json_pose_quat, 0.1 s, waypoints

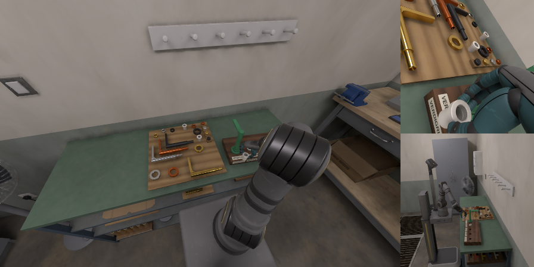R 322 -185 119, -2 3 -100, 85 52 0, 25, tips 12 20 104, 17 58 105, 4 57 105. Base. Camera 16 138 688, 66 -18 -73, -26 -97 0
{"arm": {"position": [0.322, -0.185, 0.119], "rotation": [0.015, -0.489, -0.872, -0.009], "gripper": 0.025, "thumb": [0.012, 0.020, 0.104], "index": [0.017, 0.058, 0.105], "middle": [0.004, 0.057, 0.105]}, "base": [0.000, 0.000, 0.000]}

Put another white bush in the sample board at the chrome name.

{"arm": {"position": [0.331, -0.297, 0.123], "rotation": [-0.002, -0.632, -0.775, 0.002], "gripper": 0.010, "thumb": [0.014, 0.035, 0.100], "index": [0.017, 0.048, 0.102], "middle": [0.003, 0.051, 0.103]}}
